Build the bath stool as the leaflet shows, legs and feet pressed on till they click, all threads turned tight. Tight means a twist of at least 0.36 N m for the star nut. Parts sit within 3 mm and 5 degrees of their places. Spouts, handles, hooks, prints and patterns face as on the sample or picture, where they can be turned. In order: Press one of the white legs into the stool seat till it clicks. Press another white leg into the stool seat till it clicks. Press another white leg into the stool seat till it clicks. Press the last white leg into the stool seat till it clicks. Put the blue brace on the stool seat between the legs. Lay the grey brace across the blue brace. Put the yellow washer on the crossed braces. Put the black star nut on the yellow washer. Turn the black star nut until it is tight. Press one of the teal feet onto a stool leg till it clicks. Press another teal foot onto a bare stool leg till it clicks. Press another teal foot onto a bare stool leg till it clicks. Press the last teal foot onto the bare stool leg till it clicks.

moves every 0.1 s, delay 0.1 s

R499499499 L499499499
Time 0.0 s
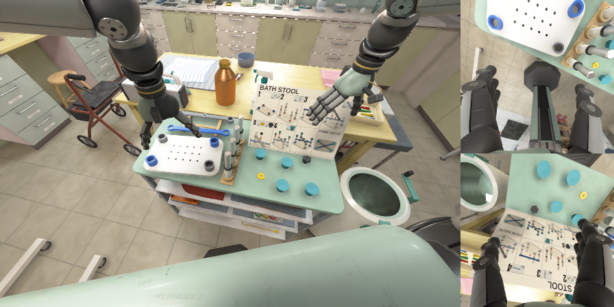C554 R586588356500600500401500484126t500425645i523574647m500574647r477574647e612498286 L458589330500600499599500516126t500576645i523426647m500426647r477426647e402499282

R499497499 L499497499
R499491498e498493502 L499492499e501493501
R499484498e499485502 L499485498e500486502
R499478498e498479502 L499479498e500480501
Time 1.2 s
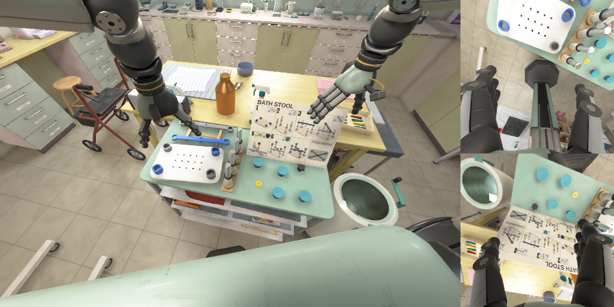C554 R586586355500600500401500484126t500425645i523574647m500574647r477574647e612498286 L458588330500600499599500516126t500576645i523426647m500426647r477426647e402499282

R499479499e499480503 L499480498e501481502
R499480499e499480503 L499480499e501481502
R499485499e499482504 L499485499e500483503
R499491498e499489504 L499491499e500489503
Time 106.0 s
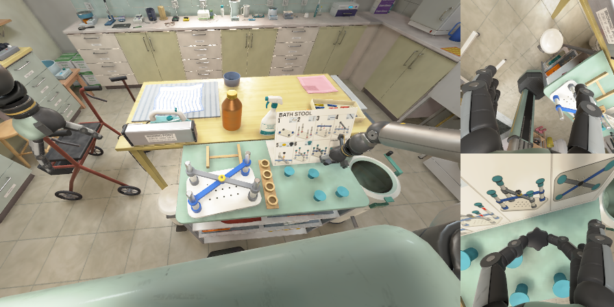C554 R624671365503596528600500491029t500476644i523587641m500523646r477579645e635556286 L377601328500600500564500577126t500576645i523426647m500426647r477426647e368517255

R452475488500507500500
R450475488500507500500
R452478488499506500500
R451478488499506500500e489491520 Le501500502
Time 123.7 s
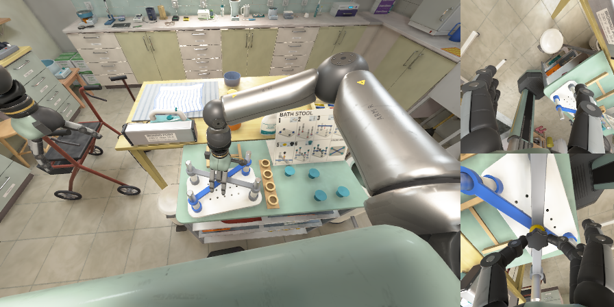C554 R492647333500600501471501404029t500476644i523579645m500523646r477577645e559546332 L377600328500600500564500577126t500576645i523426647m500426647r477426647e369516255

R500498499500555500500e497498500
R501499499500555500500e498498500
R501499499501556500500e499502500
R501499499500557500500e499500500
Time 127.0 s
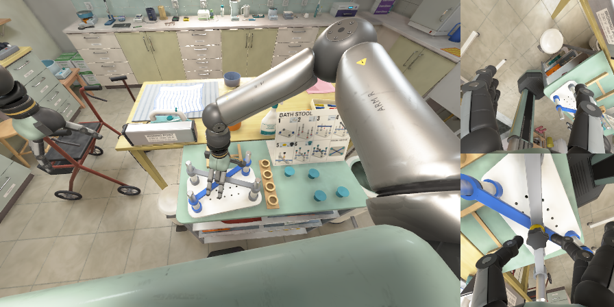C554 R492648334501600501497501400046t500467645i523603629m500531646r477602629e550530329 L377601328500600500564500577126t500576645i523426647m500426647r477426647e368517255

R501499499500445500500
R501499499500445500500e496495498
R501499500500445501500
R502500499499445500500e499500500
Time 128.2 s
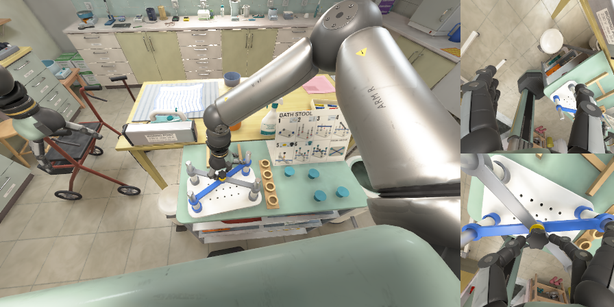C554 R492647334501600501565499576036t500473645i523603629m500526647r477602629e548526328 L377601328500600500564500577126t500576645i523426647m500426647r477426647e368517255

Rt500501500m500495500
R501499499500499500500t500511497i500498502m500484495r500498502
Rt500522491i500495504m500467485r500494505
Rt500531485i500494505m500457474
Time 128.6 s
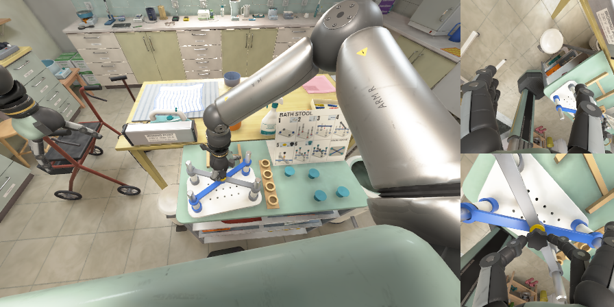C554 R492647334501600501554499584031t500474645i523602630m500523647r477602630e548526328 L377601328500600500564500577126t500576645i523426647m500426647r477426647e368516255

Ri500494505m500458475r500494505
Rt500531486i500494505m500457475r500494505
Ri500493505r500494505
R501498499500511501500i500493505r500493505
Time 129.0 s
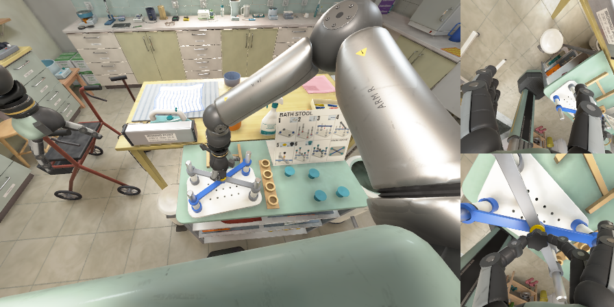C554 R492647334501600501554499584029t500476644i523596635m500522646r477596635e548526328 L377601328500600500564500577126t500576645i523426647m500426647r477426647e369516255

R501499499500529501500i500493504
R502499499500544500500i500493504
R502499499501551500500i500493504r500497502
R501499499501555500500i500493504r500497502
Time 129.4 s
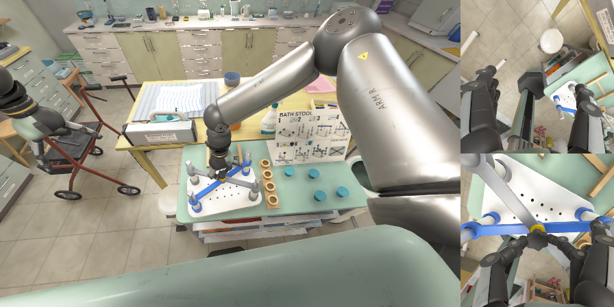C554 R492647334501600501586499550029t500476644i523586641m500522646r477589640e551531329 L377601328500600500564500577126t500576645i523426647m500426647r477426647e368516255

R501499499500556500500i500493504
R501498499500555500500e505513503
R501499498501556500500
R501499498501556500500
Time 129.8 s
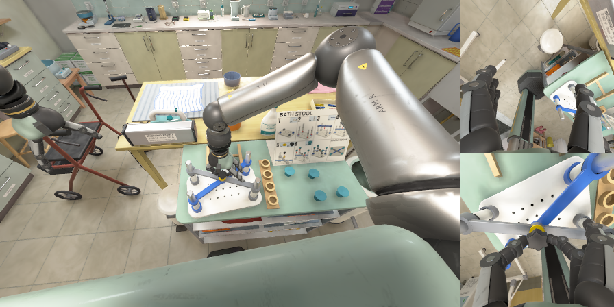C554 R492647334501600501595499469029t500476644i523579645m500522646r477586642e554537331 L377601328500600500564500577126t500576645i523426647m500426647r477426647e368517255

R501499499500556501500
R501499499500556501500e506514502
R501499499500556500500
R501498499501555500500
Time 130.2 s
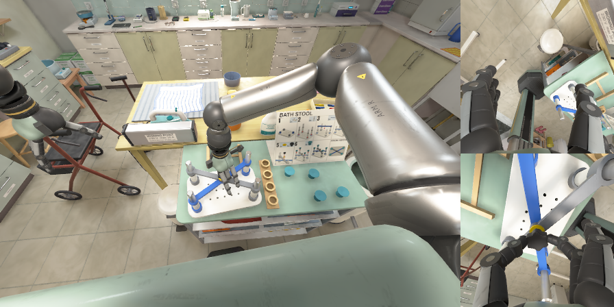C554 R492648333500600501549500413029t500476644i523579645m500522646r477586642e557543332 L377601328500600500564500577126t500576645i523426647m500426647r477426647e368517255

R501499499501557500500e500510500
R500499499500555500500e498499500
R500499499500556500500
R500498499501555500500e497498500
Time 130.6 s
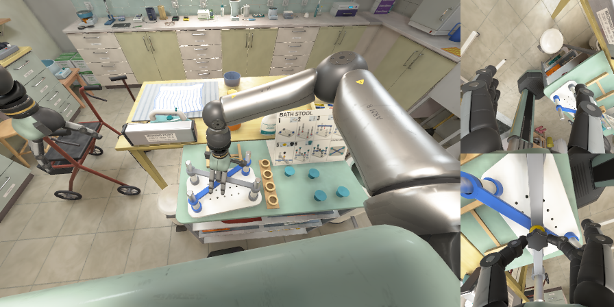C554 R492648333501600501468501405029t500476644i523578645m500522646r477586642e558545332 L377601328500600500564500577126t500576645i523426647m500426647r477426647e368517255

R501499499501556500500e498498500
R500499500500556500500e498498500
R501499500500556500500e498500500
R501498500501555500500
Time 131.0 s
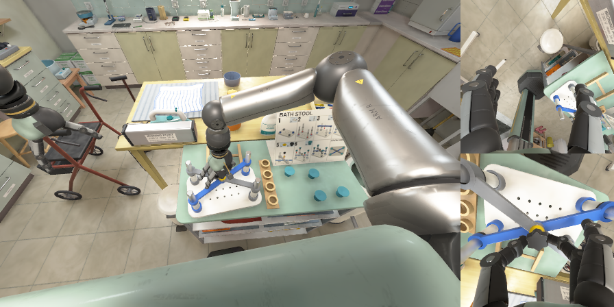C554 R491648334501600501408501460029t500476644i523578645m500522646r477586642e558545332 L377601328500600500564500577126t500576645i523426647m500426647r477426647e368516255

R501499499501555500500e498501500
R501500499500555501500e500498500
R501499500500556501500t500529487m500458477r500501499
R502499500500553500500t500515495m500478492e501507500
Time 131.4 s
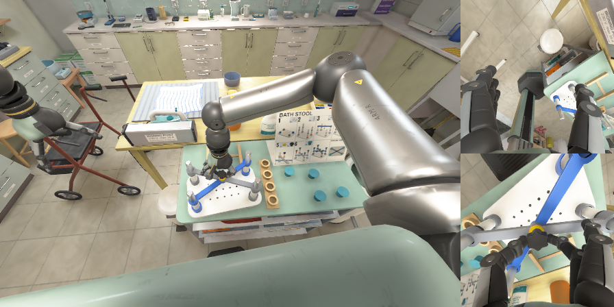C554 R491648334501600501409500541029t500476644i523578645m500522646r477586642e558546332 L377601328500600500564500577126t500576645i523426647m500426647r477426647e368517255

R502499500501549500500t500499500m500499500r500501500
R501498500501533500500m500501500
R501499499500515500500r500499501
Rt500500499
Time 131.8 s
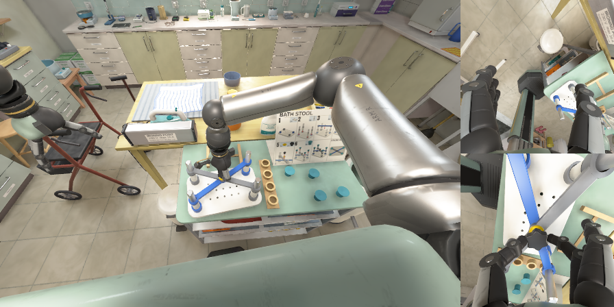C554 R492647334501600501454499589033t500474645i523578645m500524647r477587641e559548332 L377600328500600500564500577126t500576645i523426647m500426647r477426647e369516255

Rt500499500m500501500
R501499499t500495500i500503499m500505500r500501499
Rt500493500i500513492m500507500r500505496
Ri500514492r500512492
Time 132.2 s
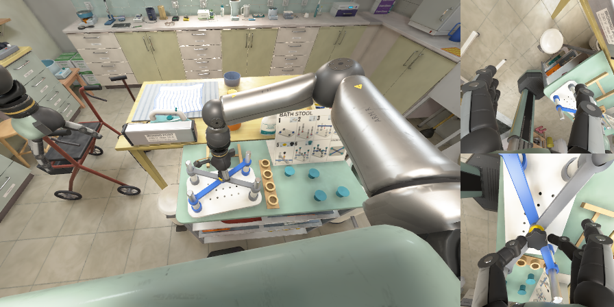C554 R492647334501600501457500590038t500471644i523580645m500527647r477585642e559549332 L377600328500600500564500577126t500576645i523426647m500426647r477426647e368516255

Rt500497500i500513492m500503500
R502499499500489500500i500513491e498495500
R502499499500471500500i500509492r500505496
R501499499500456500500i500507494r500504497
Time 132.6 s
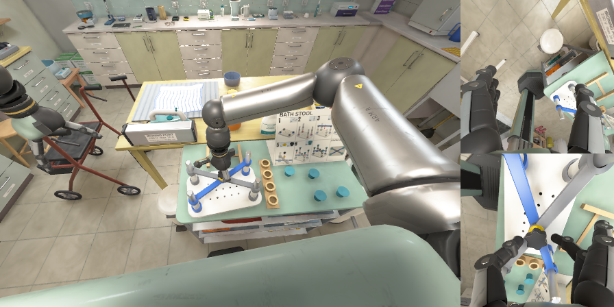C554 R492647334501600501451500587046t500467644i523595636m500531647r477595636e559548332 L377600328500600500564500577126t500576645i523426647m500426647r477426647e368516255

R501499499500448500500r500504497e494488499
R501500499500446500500
R501499499500445501500i500501499r500504496e494486498
R501499499500445501500r500504496
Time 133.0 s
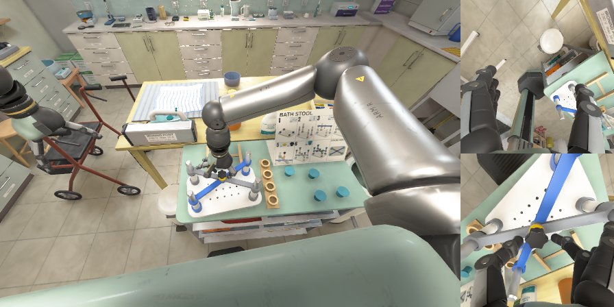C554 R492647334501600501405501532046t500467644i523602630m500531647r477598633e557543332 L377601328500600500564500577126t500576645i523426647m500426647r477426647e368516255

R502499499500444500500
R502499499500444500500r500502498e493486498
R501499499500444500500r500505496
R501499499500445500500
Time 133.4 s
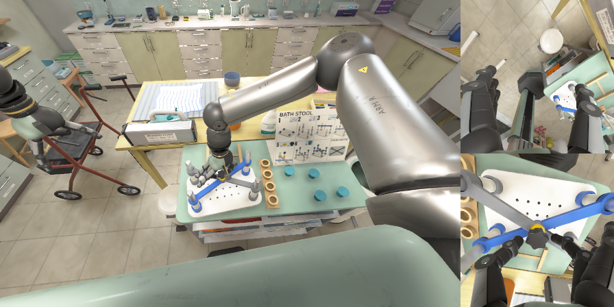C554 R492647334500600501419501441046t500467644i523602629m500531647r477597634e554535331 L377601328500600500564500577126t500576645i523426647m500426647r477426647e368516255

R501500498500444500500e492488497
R501499499500445500500
R502499499500444500500r500502498e489484495
R501499499500444500500
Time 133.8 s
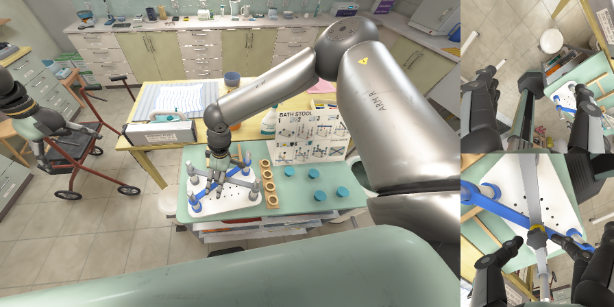C554 R492648334500600501489501401046t500467644i523602629m500531647r477601630e550529329 L377601328500600500564500577126t500576645i523426647m500426647r477426647e368517255

R501499500500443500500e495493498
R501499499500444501500r500502498
R502500500500444501500r500503497e499500500
R502499499501443500500e499501500
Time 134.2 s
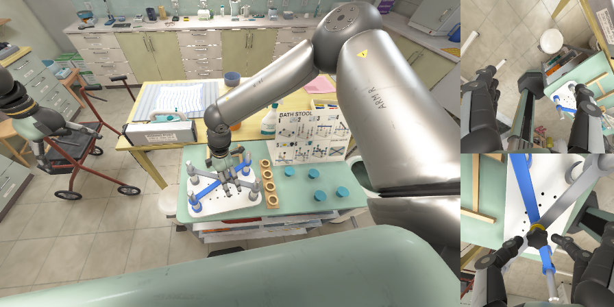C554 R492648334500600501558501419046t500467644i523602629m500531647r477600631e549527328 L377601328500600500564500577126t500576645i523426647m500426647r477426647e369517255

R501499499501443500500e500503501
R501499499500445500500
R501500499500444500500r500502498e498501500
R501500499500444500500t500503500m500496500e500504501
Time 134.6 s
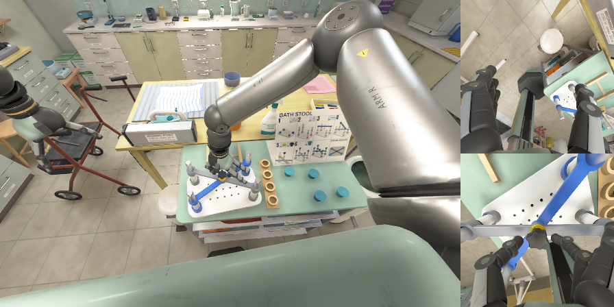C554 R492648334500600501599500490046t500467644i523602629m500531647r477601631e548526328 L377601328500600500564500577126t500576645i523426647m500426647r477426647e368517255

R501499499500444500500t500504500m500495500e500503501
R502499500500448500500m500495500e499500500
R502499499500453500500t500504500m500495500e499501500
R501499499500466500500t500504500m500495500
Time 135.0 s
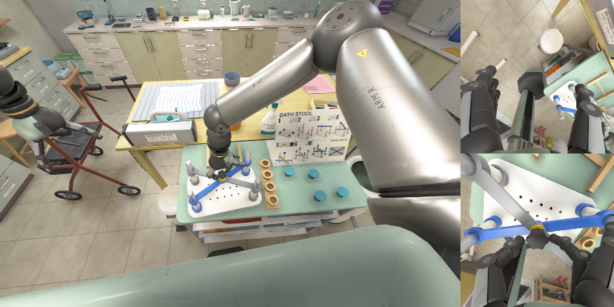C554 R492648334500600501575499566040t500470644i523602629m500527647r477600632e548527328 L377601328500600500564500577126t500576645i523426647m500426647r477426647e368517255

R501499499500485501500t500504500m500495500
Rt500504500m500495500
Rt500500501m500498499
Rt500512497i500497503m500480493r500501499
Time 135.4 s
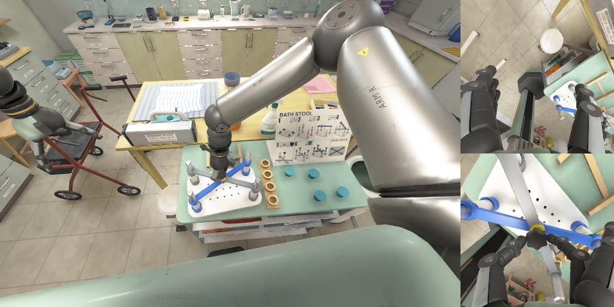C554 R492647334500600501552500586033t500473645i523602629m500523647r477600632e548526328 L377601328500600500564500577126t500576645i523426647m500426647r477426647e368517255

Rt500523491i500494505m500465483r500498502
Rt500531486m500457475r500495504
Ri500494505r500493505
R501499499501504500500t500531486i500494505m500457475r500493505
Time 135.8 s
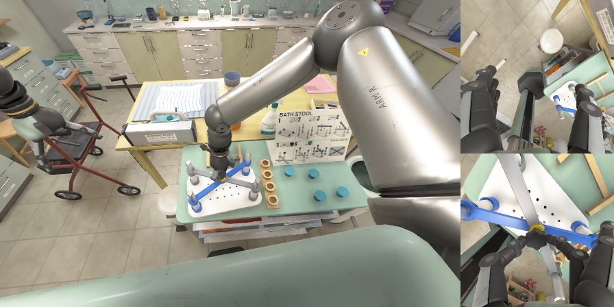C554 R492648334500600501552500585029t500474644i523598633m500521646r477598634e548526328 L377601328500600500564500577126t500576645i523426647m500426647r477426647e368517255

R501499499500520500500i500493505r500493505
R501499499500537500500i500493505r500493504
R502499499500548500500
R502499499500553500500i500495503r500496502
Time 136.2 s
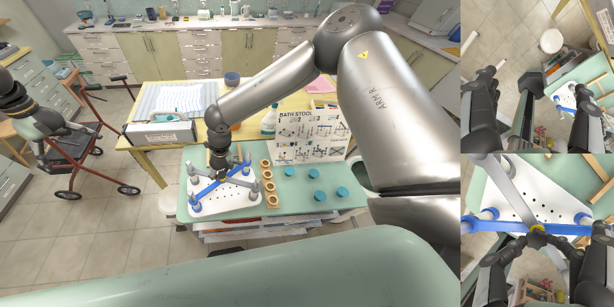C554 R492648334500600501580499560029t500475644i523590639m500521646r477587641e551530329 L377601328500600500564500577126t500576645i523426647m500426647r477426647e368517255

R502499499500555500500r500494503
R501499498500556500500
R501499498500557500500i500497502r500495503
R501499499500557500500i500497502r500496502e506515503
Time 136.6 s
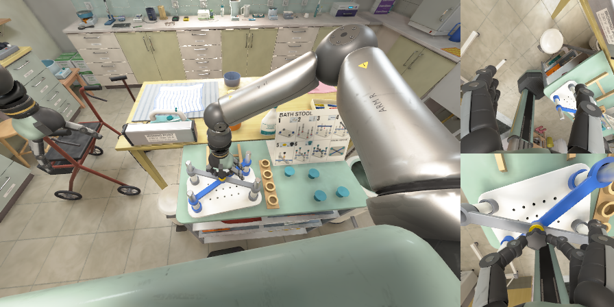C554 R492648334500600501600500492029t500475644i523586642m500521646r477582643e554535331 L377601328500600500564500577126t500576645i523426647m500426647r477426647e368517255

R501499499500556500500
R500499499500556500500i500499500
R500499499500556500500e503511501
R501499499501556500500
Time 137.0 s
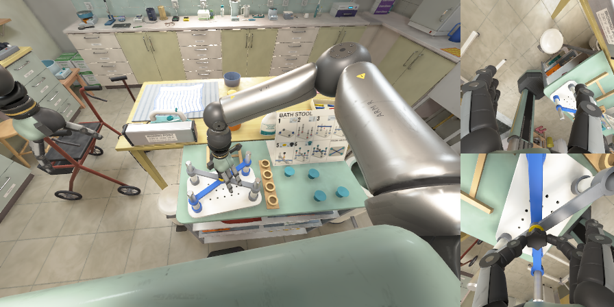C554 R492648333500600500552500415029t500475644i523583643m500521646r477578645e557543332 L377601328500600500564500577126t500576645i523426647m500426647r477426647e368517255

R501499499501557500500i500498501r500499500
R501499499500556500500i500496502e502506501
R501499499500556500500e498500500
R500499499500557500500
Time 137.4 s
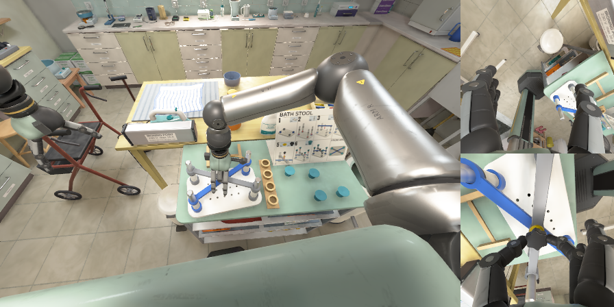C554 R492647333500600501481501402029t500475644i523582644m500521646r477577645e558546332 L377600328500600500564500577126t500576645i523426647m500426647r477426647e368516255

R500499499500557500500e498501500
R501499500500556500500e498500500
R501499499501557500500e497496500
R501499499501556501500e500500500
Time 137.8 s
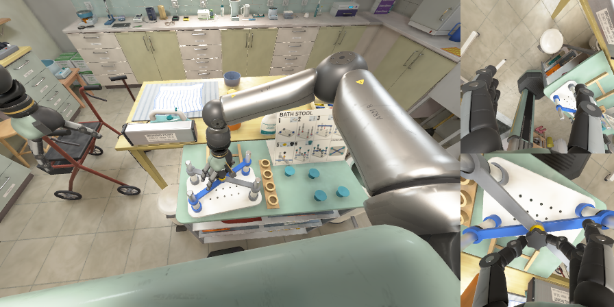C554 R492647334501600501414501449029t500475644i523580645m500521646r477577645e558546332 L377600328500600500564500577126t500576645i523426647m500426647r477426647e369516255

R501499500500556500500e499504500
R502499499499557500500e499499500
R501499499500556500500
R501499500501555500500t500522492i500499500m500468485
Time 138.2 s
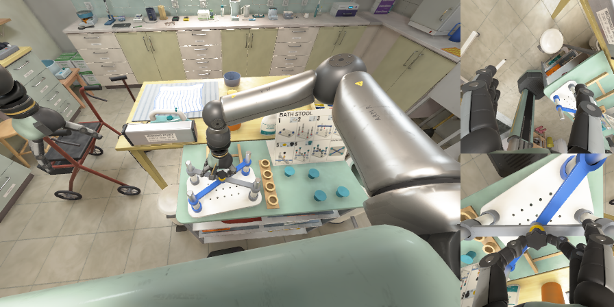C554 R492648334500600501405500531029t500475644i523580645m500521646r477577645e558546332 L377601328500600500564500577126t500576645i523426647m500426647r477426647e368517255

R502499500500550500500t500507498m500490497e503511500 Le501500503
R502499499500542501500t500499500i500501500m500500501
R501499499500524500500i500501500m500501500
R501499499t500499500
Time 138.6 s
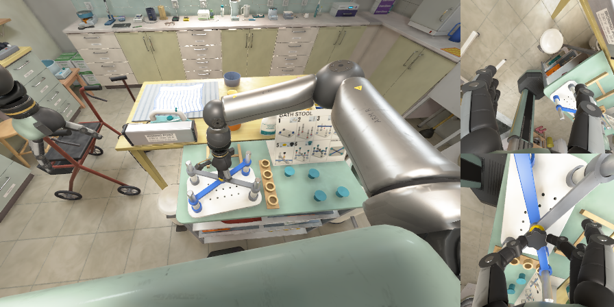C554 R492648334500600501450499587031t500474644i523579645m500523647r477577645e560550332 L377601328500600500564500577126t500576645i523426647m500426647r477426647e368517255

R501499499500501500500m500500499
Rt500497500m500502500
Rt500493500i500508495m500507500r500509495
Rt500492500i500513492m500508500r500516491
